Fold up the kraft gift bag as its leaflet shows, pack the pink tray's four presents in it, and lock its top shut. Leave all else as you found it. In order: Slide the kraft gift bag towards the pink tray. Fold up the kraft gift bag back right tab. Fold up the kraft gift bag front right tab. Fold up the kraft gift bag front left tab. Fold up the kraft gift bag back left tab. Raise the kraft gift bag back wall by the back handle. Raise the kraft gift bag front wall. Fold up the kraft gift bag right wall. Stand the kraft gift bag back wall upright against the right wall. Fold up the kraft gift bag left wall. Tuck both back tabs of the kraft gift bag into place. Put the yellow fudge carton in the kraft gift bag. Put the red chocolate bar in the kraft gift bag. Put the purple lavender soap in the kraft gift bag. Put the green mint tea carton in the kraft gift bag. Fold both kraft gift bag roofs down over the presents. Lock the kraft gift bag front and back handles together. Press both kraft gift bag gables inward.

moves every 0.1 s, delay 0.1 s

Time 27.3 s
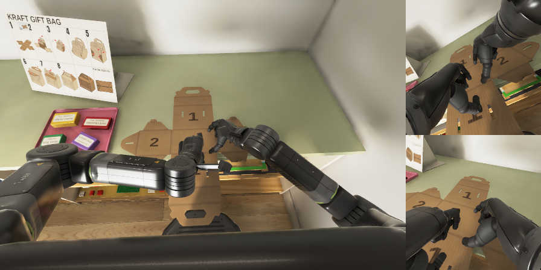C558 R501639333447585498496500600051t515502624i515592626m506544574r490541566l478539559e587621265 L493640319520596518504517402028t516483607i516423607m506456574r490460566l479461560e403599291 E498557

R447500497 L448501492504500500500e449480470
R448500498 L450501492504500500500e452477467
R447502497 L448503492504500500500e453474462
R448502497 L450503492505500501500e457472460
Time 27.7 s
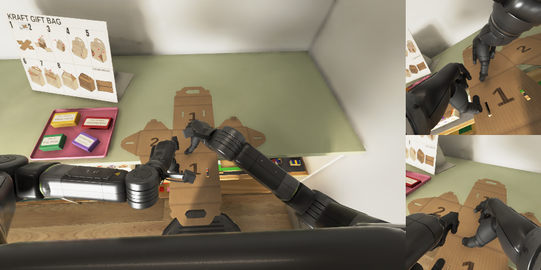C558 R480640332447585498496500600051t515502624i515592626m506544575r490541566l478539559e568626270 L473641316520595523504523403028t516483607i516423607m506456574r490460566l479461560e383590278 E498557

R448503497 L449504492505500501500e461469458
R452503498 L453503493504500500500
R470502499 L470502496502500500500
hold
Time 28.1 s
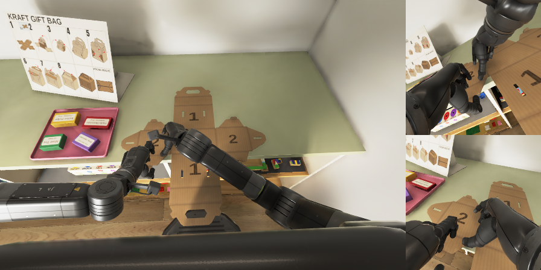C558 R459641332447585498496500600051t515502624i515592626m506544575r490541566l478539559e552626272 L453642313520594529504529404028t516483607i516423607m506456574r490460566l479461560e370579263 E498557

hold
hold
hold
L500500500
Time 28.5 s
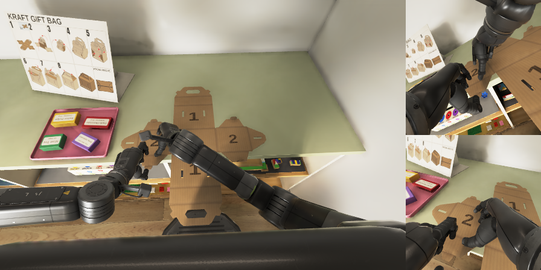C558 R459641332447585498496500600051t515502624i515592626m506544575r490541566l478539559e551626272 L452642313520594529504529404028t516483607i516423607m506456574r490460566l479461560e370579263 E498557

R500501500 L500501500
R501507500e503500501 L501508501
R502513500 L501516502
R502512500 L501519503
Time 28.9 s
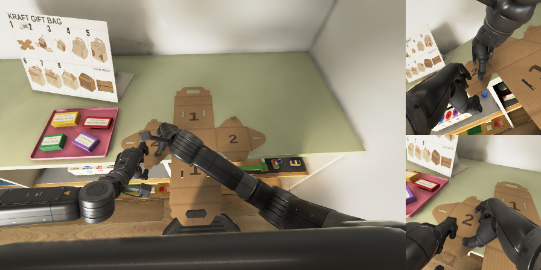C558 R459643332447585498496500600051t515502624i515592626m506544575r490541566l478539559e553626272 L452644314520594529504529404028t516483607i516423607m506456574r490460566l479461560e371580263 E498557

R501508500 L500517503
L501510506
L500504508
Rt498500501 L500497508497500500500
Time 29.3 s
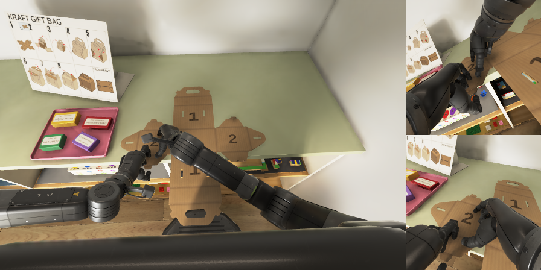C558 R458644332447585498496500600051t516501624i516592626m506544575r490541566l478539559e552626272 L452650315520593529504529404028t516483607i516423607m506456574r490460566l479461560e371582264 E498557

L500494505494500500500
Rt497501501 L500492503491500500500
L500493502489500500500
L500493505489500499500
